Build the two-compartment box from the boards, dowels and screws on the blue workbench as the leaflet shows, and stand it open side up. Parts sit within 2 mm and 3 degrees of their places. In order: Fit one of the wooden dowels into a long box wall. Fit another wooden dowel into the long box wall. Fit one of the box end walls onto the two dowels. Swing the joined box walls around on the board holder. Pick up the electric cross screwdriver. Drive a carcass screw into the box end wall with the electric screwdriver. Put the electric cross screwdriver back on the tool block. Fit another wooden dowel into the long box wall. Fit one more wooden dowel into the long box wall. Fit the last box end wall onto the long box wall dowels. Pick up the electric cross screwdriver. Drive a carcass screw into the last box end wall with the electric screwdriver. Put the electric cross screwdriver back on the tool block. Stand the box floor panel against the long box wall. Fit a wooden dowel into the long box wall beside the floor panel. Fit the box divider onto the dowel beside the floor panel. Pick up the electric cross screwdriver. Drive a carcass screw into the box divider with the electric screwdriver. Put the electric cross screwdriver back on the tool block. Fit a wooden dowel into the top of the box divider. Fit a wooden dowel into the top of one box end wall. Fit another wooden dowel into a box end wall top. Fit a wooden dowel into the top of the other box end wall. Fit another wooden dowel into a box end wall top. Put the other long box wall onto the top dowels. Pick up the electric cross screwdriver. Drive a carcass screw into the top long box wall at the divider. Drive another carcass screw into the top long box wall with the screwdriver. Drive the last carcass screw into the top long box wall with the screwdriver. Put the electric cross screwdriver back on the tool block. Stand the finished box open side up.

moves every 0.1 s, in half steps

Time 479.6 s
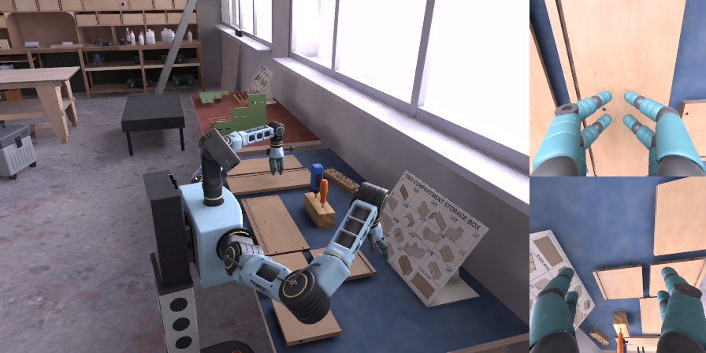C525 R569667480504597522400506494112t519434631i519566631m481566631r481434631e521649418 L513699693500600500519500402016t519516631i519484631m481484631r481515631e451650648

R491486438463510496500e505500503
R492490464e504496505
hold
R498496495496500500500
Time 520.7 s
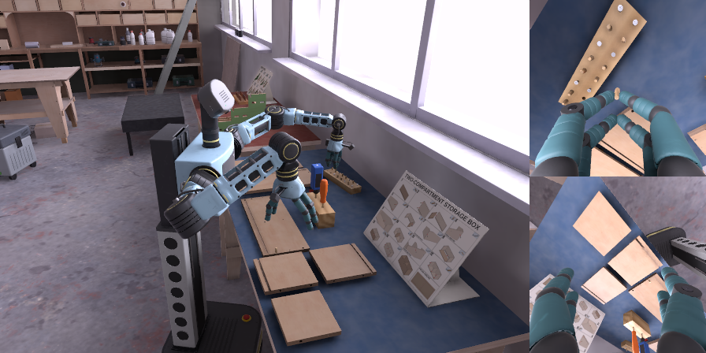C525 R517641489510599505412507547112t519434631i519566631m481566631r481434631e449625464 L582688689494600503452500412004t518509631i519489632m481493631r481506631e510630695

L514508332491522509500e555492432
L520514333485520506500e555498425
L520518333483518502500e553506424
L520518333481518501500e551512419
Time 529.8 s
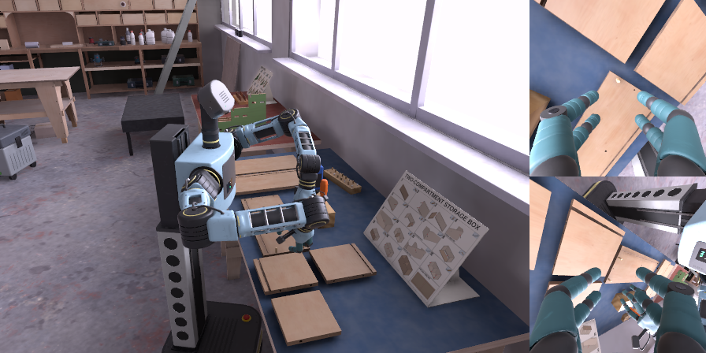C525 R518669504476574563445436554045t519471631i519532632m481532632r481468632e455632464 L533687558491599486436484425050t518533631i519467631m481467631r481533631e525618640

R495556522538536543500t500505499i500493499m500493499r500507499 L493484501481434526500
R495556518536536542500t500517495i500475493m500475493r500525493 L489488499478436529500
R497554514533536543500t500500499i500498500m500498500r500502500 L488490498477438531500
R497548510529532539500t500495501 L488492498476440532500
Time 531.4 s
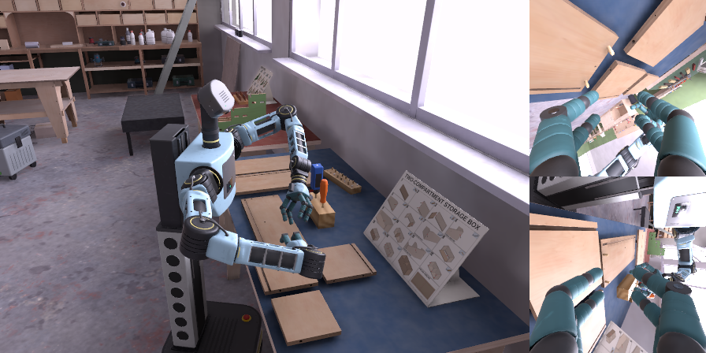C525 R518682507478542588490409541038t519473631i519527631m481527631r481473631e455640463 L526685558489561421578456455050t518533631i519467631m481467631r481533631e523623672

L488496505491442545500
L490496490495442543500
L494498478499440540500
L492510468508438536500
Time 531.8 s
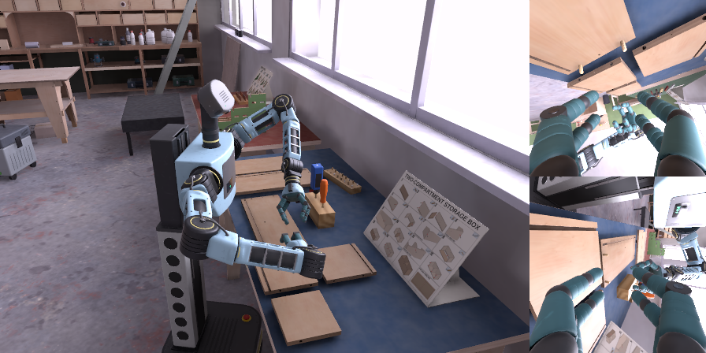C525 R518682508478542588490409541038t519473631i519527631m481527631r481473631e455640463 L525684556501557418596477486050t518533631i519467631m481467631r481533631e519610666

L490522467516438534500
L478538474527442530500
L466548486535450528500
L459548500537460525500
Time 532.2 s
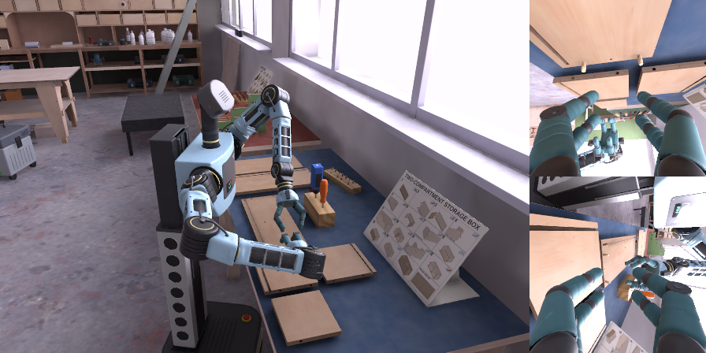C525 R518682507478542588490409541038t519473631i519527631m481527631r481473631e455640463 L523690552514568428599493512050t518533631i519467631m481467631r481533631e509593641

L459540508532472520500
L472524510520484513500
hold
hold
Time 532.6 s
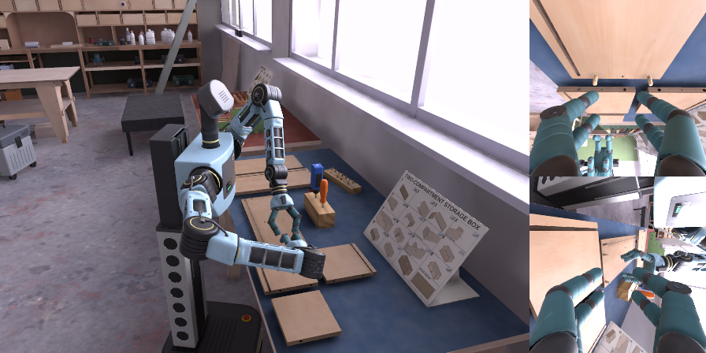C525 R518682507478542588490409541038t519473631i519527631m481527631r481473631e456640463 L518695554515579440597500524050t518533631i519467631m481467631r481533631e500589629

L496500503502500501500
hold
hold
hold
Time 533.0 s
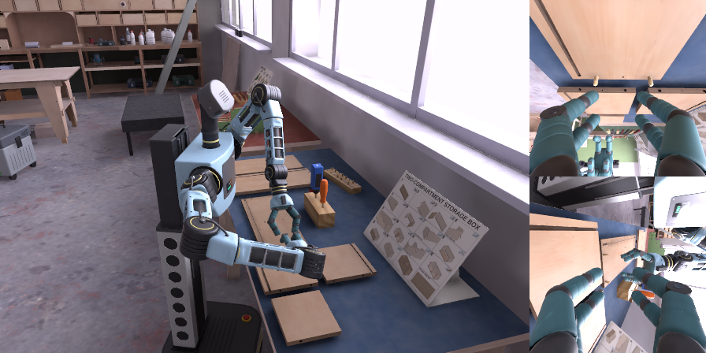C525 R518682507478542588490409541038t519473631i519527631m481527631r481473631e455640463 L517695553515579441597500524050t518533631i519467631m481467631r481533631e499588629

hold
hold
R500498504
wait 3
B500499500
B499492500
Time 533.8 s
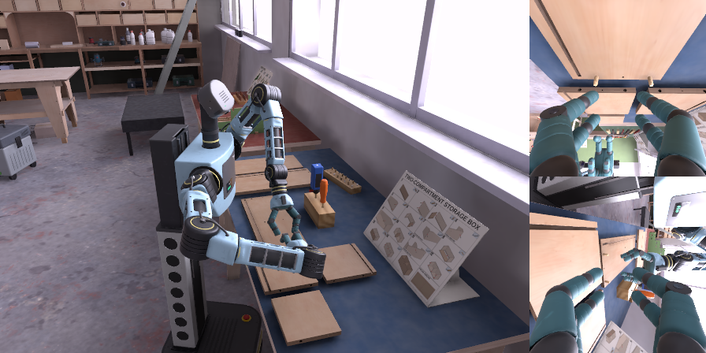C525 R518682508478542588490409541038t519473631i519527631m481527631r481473631e456640463 L517695553515579441597500524050t518533631i519467631m481467631r481533631e499588629

B496479501
B494466501
R493502492 B493458501
B493457501
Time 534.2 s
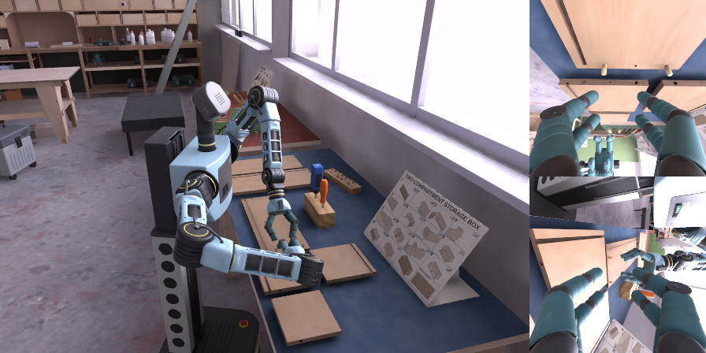C525 R514682496478542588490409541038t519473631i519527631m481527631r481473631e452640451 L514695542515579441597500525050t518533631i519467631m481467631r481533631e495588617

B494464501
B496476500
hold
hold
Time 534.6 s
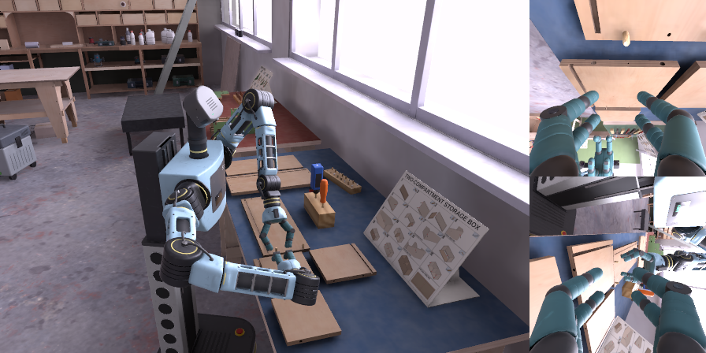C525 R511682485478542588490409540038t519473631i519527631m481527631r481473631e449640441 L510695531515579441597500525050t518533631i519467631m481467631r481533631e493588607

hold
R497498501
hold
hold
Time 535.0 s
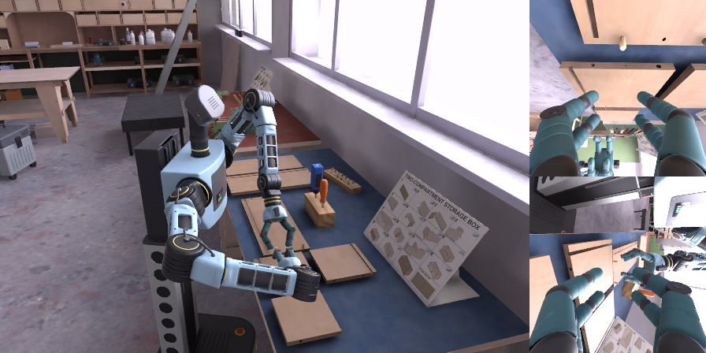C525 R511682487478542588490409541038t519473631i519527631m481527631r481473631e449640441 L511695532515579441597500525050t518533631i519467631m481467631r481533631e492588607

hold
hold
hold
hold
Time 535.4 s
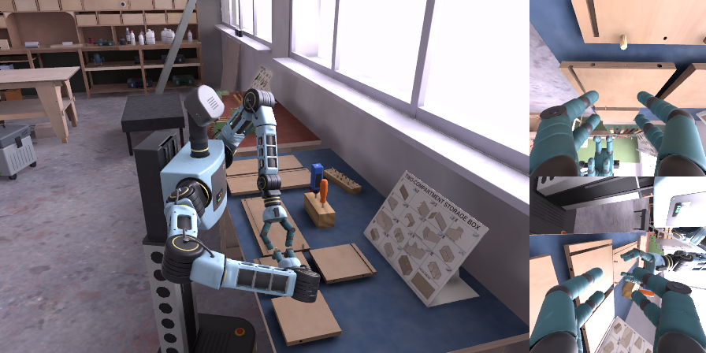C525 R511682486478542588490409541038t519473631i519527631m481527631r481473631e449640441 L511695532515579441597500525050t518533631i519467631m481467631r481533631e492588607

hold
R499524502
R498546504
R499558506
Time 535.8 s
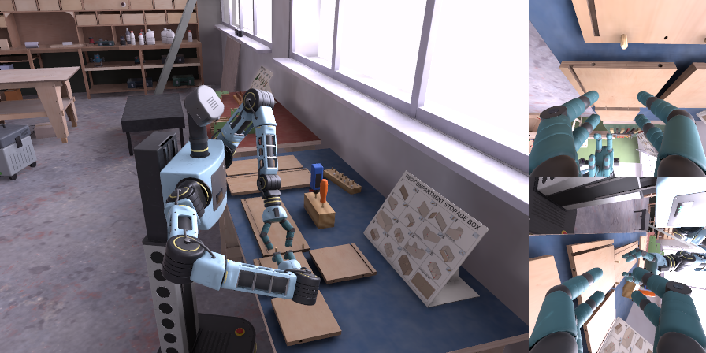C525 R511685486478542588490409541038t519473631i519527631m481527631r481473631e450640441 L511695532515579441597500525050t518533631i519467631m481467631r481533631e492588607

R498552504
R498534504
R497516501498500499500
R498504504
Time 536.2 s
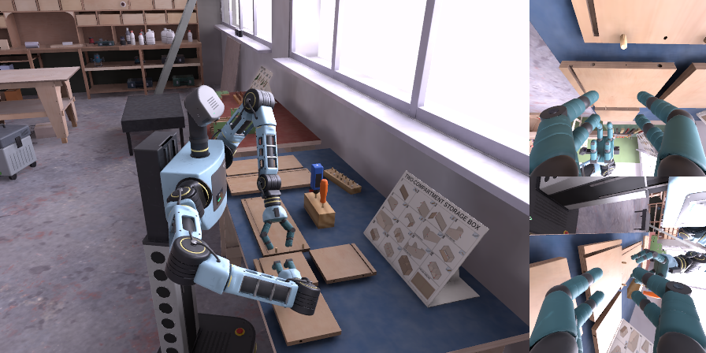C525 R511692486478542588490409541038t519473631i519527631m481527631r481473631e452641441 L511695532515579441597500525050t518533631i519467631m481467631r481533631e492588607

hold
hold
hold
hold
R497498501 L499520502
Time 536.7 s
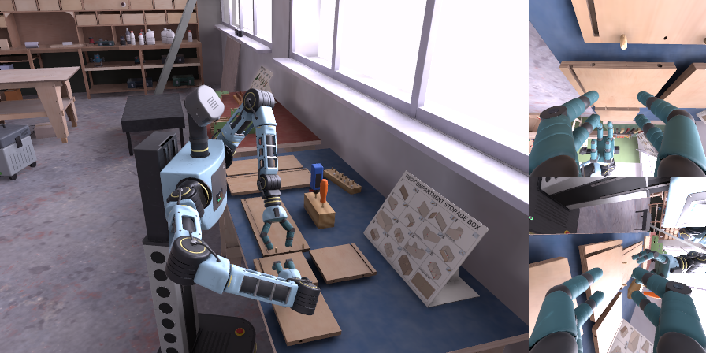C525 R511692486478542588490409541038t519473631i519527631m481527631r481473631e452641441 L511695532515579441597500525050t518533631i519467631m481467631r481533631e492588607

R498498499500498500500 L499540502498500499500
L500548500
L500542500
L499530502
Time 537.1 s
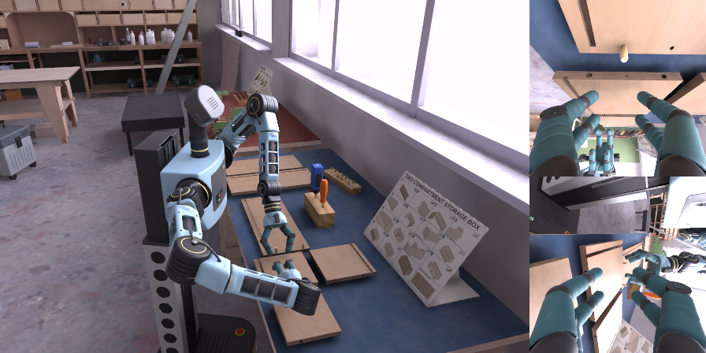C525 R511692486477542588489409541038t519473631i519527631m481527631r481473631e452641441 L511701531515579440597500525050t518533631i519467631m481467631r481533631e496593604

L498522504
L497516505
L498514508
L497516510
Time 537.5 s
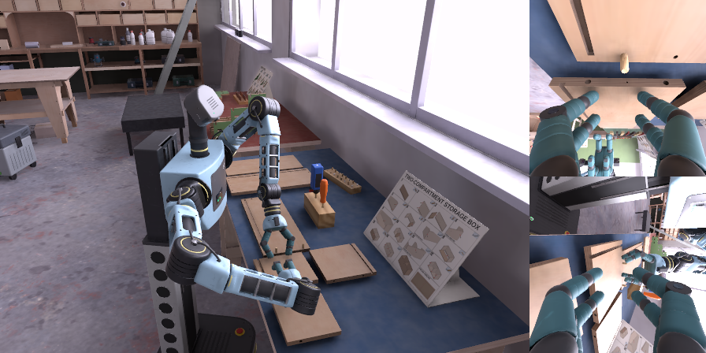C525 R511692486477542588489409541038t519473631i519527631m481527631r481473631e452641441 L511705532515579440597500525050t518533631i519467631m481467631r481533631e498595603

L497514510
L497514510t501500500
L497512510
hold
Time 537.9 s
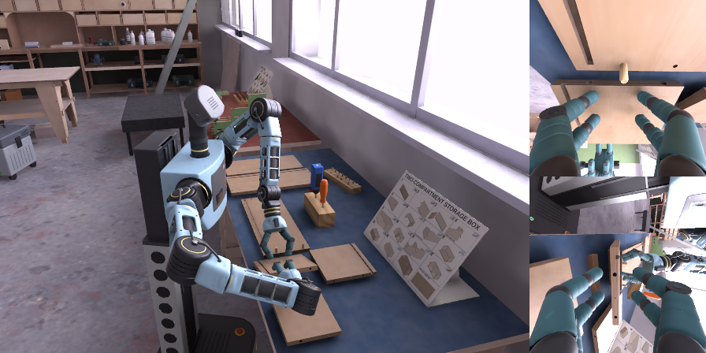C525 R511692486477542588489409541038t519473631i519527631m481527631r481473631e452641441 L511707533515579440597500525050t519533631i519467631m481467631r481533631e499596603

L497506505
Lt500499500
hold
hold
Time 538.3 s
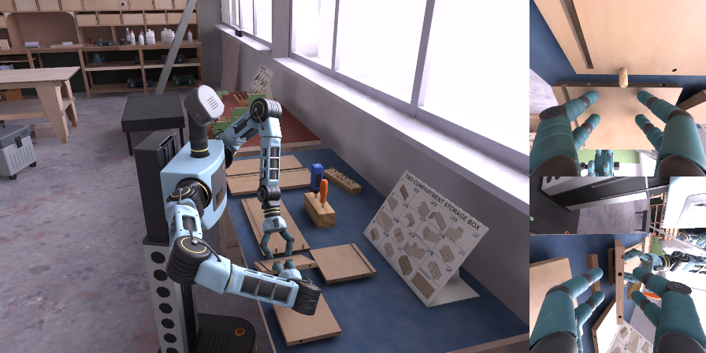C525 R511692486477542588489409541038t519473631i519527631m481527631r481473631e452641441 L510707534515579440597500525050t519533631i519467631m481467631r481533631e499596602

hold
hold
R492506523496502500500
R489512542494502499500t500501500i500499500m500499500r500501500
R484518555494502499500t500510497i500485496m500485496r500515496 Lt500500499
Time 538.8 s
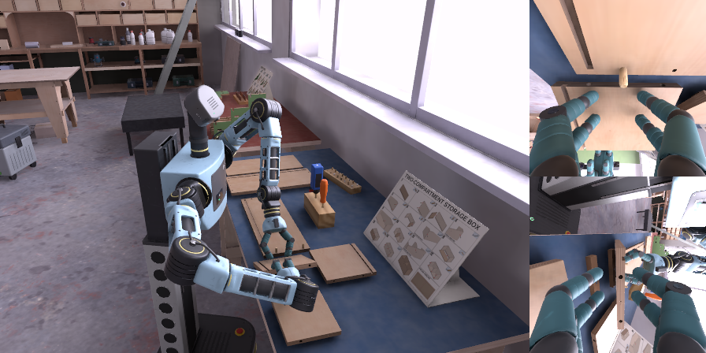C525 R510693490478544587489410543037t519474631i519527631m481527631r481473631e451641441 L510707534515579440597500525050t519533631i519467631m481467631r481533631e499596602

R485520553495500497500t500501500i500498500m500498500r500502500
R486522551t500514496i500479493m500479493r500521493 Li500499500
R487522550498500499500t500497502i500505502m500505502r500495502 Lt500500501
R488522548i500507502m500507502 Lt500500501
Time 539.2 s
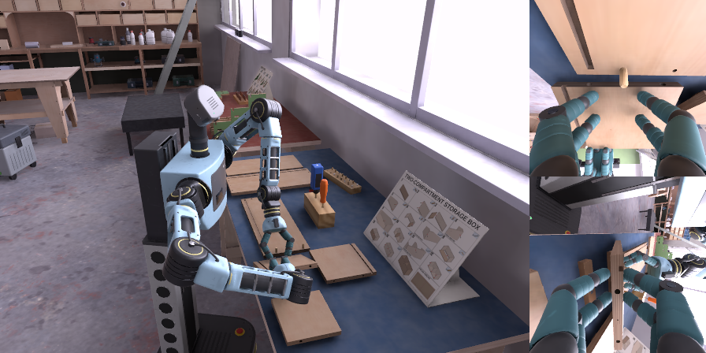C525 R508697498478546586489411544020t519480630i519517629m481517629r481483629e450642441 L510707534515579440597500525050t519533631i519467631m481467631r481533631e499596603

R486522547t500492502i500512503m500512503r500489503
R488520543i500506501m500506501
R489518537i500502500m500502500r500498500
R494512524
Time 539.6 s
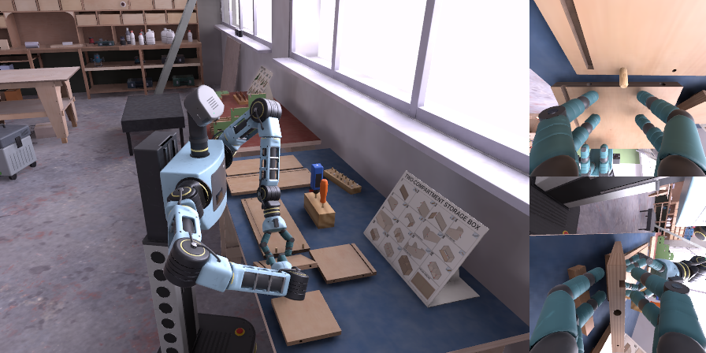C525 R507701505478546586489411544034t519475631i519525631m481525631r481475631e451643441 L510707534516579440597500525050t519533631i519467631m481467631r481533631e499596602

hold
R497500505
Lt499501500
hold
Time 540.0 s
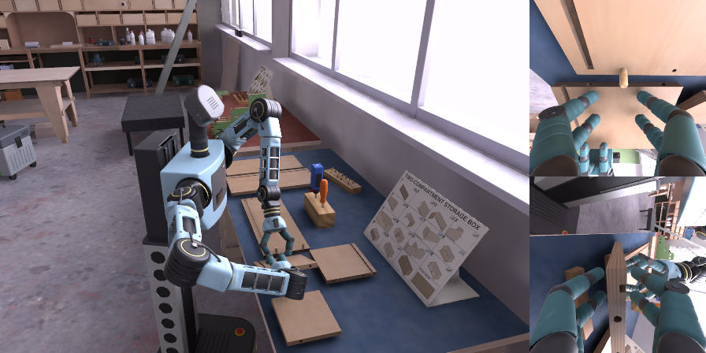C525 R506701506478546586489411544034t519475631i519525631m481525631r481475631e451643441 L510707534516579440597500525050t518533631i519467631m481467631r481533631e499596602

hold
Rt500505500i500495500m500495500r500505500
hold
Rt500505500r500505500
Rt500505500i500495500m500495500r500505500
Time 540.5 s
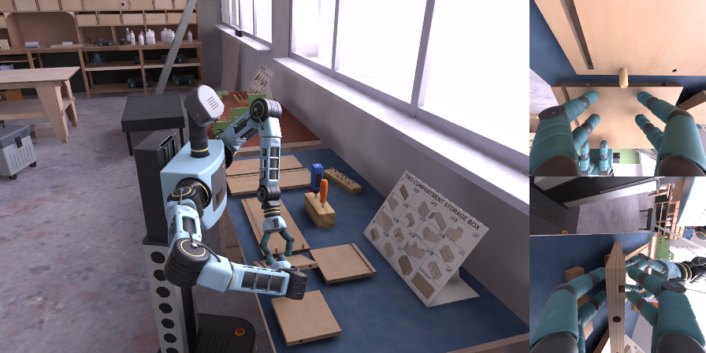C525 R506701506478546586489411544025t519480631i519521631m481521631r481479631e451643441 L510707534515579440597500525050t518533631i519467631m481467631r481533631e499596602

Rt500505500i500495500m500495500r500505500 Lt501500500i500500501
Rt500505500r500505500
Rt500505500i500495500m500495500r500505500
Rt500505500i500495500m500495500r500505500
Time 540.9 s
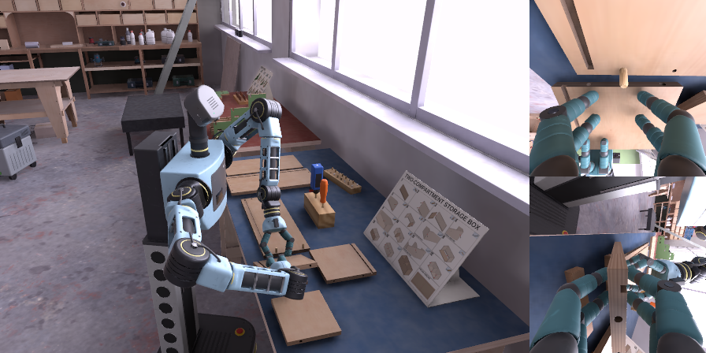C525 R506701506478546586489411544014t519486631i519516631m481516631r481485631e451643441 L510707534515579440597500524050t519533631i519467631m481467631r481533631e499596602

Rt500505500i500495500r500505500
Rt500508496i500488495m500488495r500512495
R499500502t500525485i500463476m500463476r500536476
Rt500537470i500450450m500450450r500549450
Rt500540465i500449440m500449440r500550441
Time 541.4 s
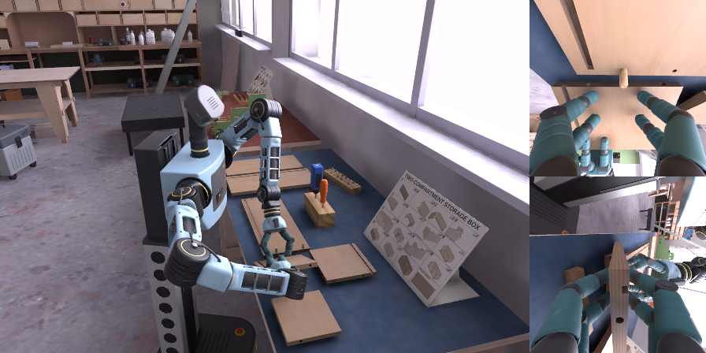C525 R506701506478546586489411544007t519490629i519513630m481513630r481490630e451643441 L510707534515579440597500524050t519533631i519467631m481467631r481533631e499596603

Rt500539467r500549442 Li500500499
hold
Rm500450441
hold
hold
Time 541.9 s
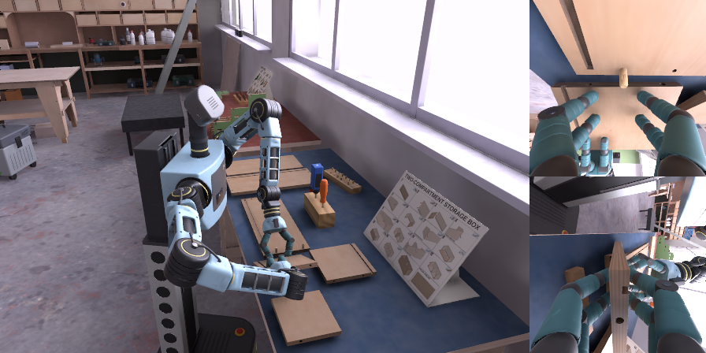C525 R506701506478545586489411544007t519490630i519513630m481513630r481490630e451643441 L510707534516579440597499525050t519533631i519467631m481467631r481533631e499596602

L496470511t499500500i500500501
L497438523497500501500t500494500i500505501m500506500r500494500
L509400534488498500500t500488500i500512501m500512500r500488500
R496494503 L523380542477498501500t500488500i500512500m500512500r500488500
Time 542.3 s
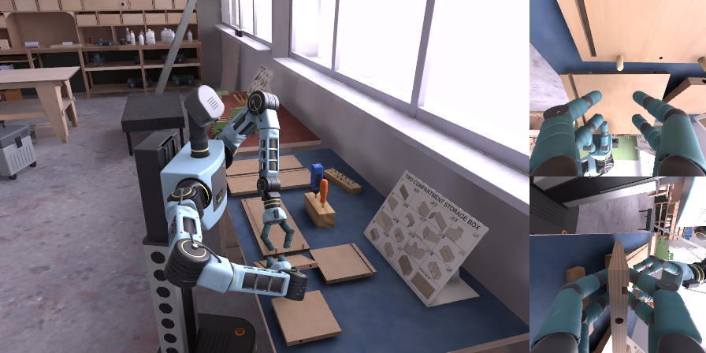C525 R506701505478545586489411544007t519490630i519513630m481513630r481489630e451643441 L511697537516577438597500525035t519525631i519474632m481474631r481526631e497591609

R498472504 L537366545461500504500t500488500i500513500m500513500r500487500
R499448502 L540360547451504505500t500491498i500514496m500514496r500486496
R501428503 L530358550450512509500t500474487i500540477m500539477r500461477
R500418504496498498500 L513356551452520508500t500495498i500509497m500509497r500492497
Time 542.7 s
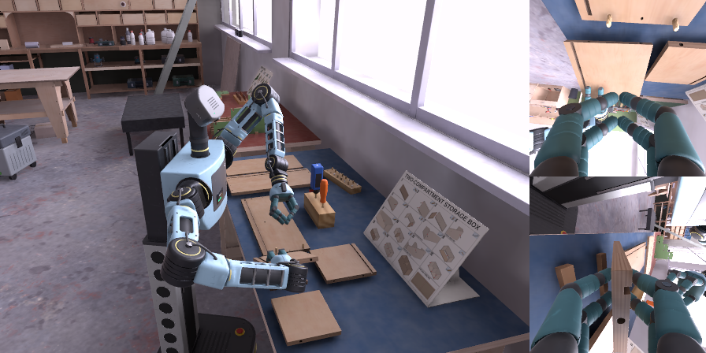C525 R507693505478546586489411545007t519490629i519513630m481513630r481489630e449642441 L517674543511560421597510521000t519507626i519497625m481495626r481505626e499593643

R500410516487492495500t500538468 L496362550467530507500t500484492i500523486m500523486r500477486
R504404527473484492500 L488374548486538501500t500506504i500489506m500491505r500508505e478588629
R504404539459478487500 L489396542511540497500t500506503i500493504m500494503r500506503e477536563
R502410547448476483500 L494420536533536490500t500508503i500490505m500491504r500509504
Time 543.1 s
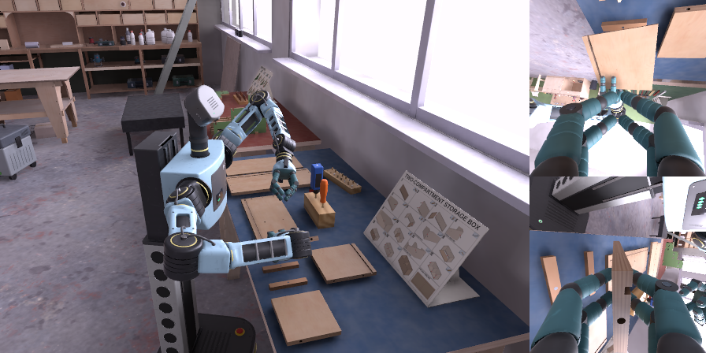C525 R507680509474558578483418555007t519490629i519513630m481513630r481489630e449638441 L515656550496553415599513504003t519511629i519492628m481491629r481509629e495606667

R493424560443474483500 L501444528551526487500t500504502i500493503
R481440572444474486500 L505464523561514483500t500501501e477426442
R479470584451478494500 L511480526567504482500r500501501e481432435
R486492588460488499500t500537469 L518492535569494483500t500499500i500499500m500500501e489446437
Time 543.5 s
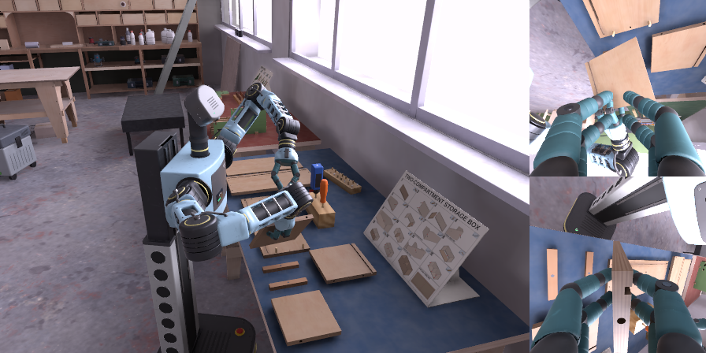C525 R505671521470582548467444576007t519490629i519513630m481513630r481490630e460628445 L516650555494580440600504495013t519515631i519486631m481486631r481515631e492596660

R513494576462504495500 L528502545567486486500e498460442
R536480559459520482500 L539510553564476492500e508474447
R545470556454528471500 L550516559558468498500i500501500e515486451
R534470567451528464500 L556520560551464503500e517490452
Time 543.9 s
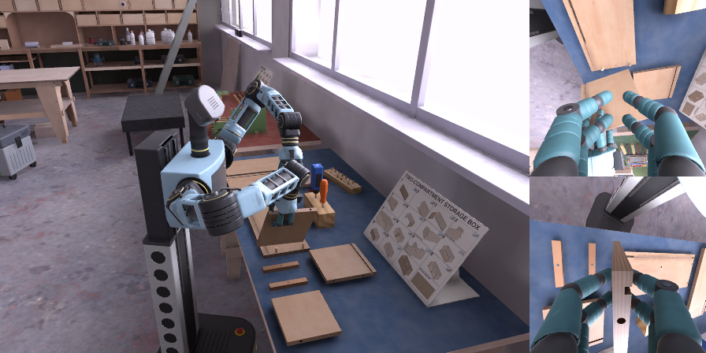C525 R510669530481594528471467590007t519490629i519513630m481513630r481490630e471617455 L523652564503595470600499509012t519514631i519486631m481486632r481514631e492591652

R511484581452520467500 L552520551538466505500e516492458
R489500587454514471500 L543518542527470505500
R475514575464508478500 L527512526516480504500
R474518556475504484500
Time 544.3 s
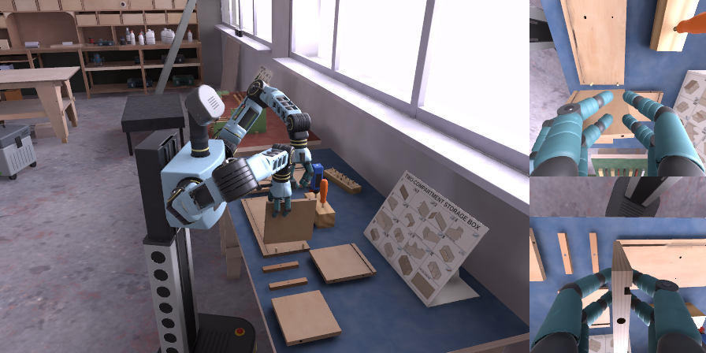C525 R510669543497600504475496597007t519490629i519513630m481513630r481490630e479603471 L530655571503599485597500524012t519514631i519486631m481486632r481514631e494590647

R480514532487502491500
R488506514494500494500
hold
hold
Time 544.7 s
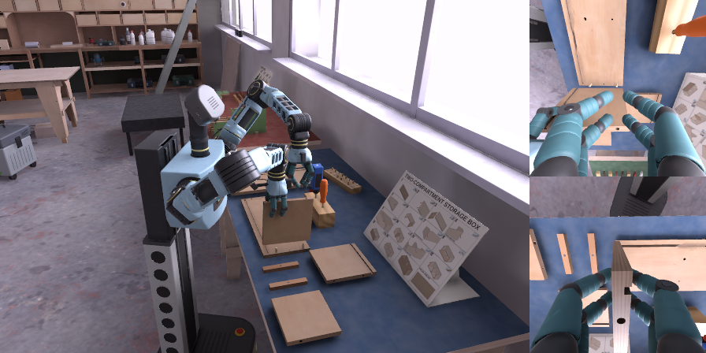C525 R508671546500600499476501597007t519490629i519513630m481513630r481490630e481599477 L531655571503599486597500525012t519514631i519486631m481486632r481514631e494590646

hold
R497498501501500498500t500537470i500450439m500450440
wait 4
R498498499
R499498497 L496500498
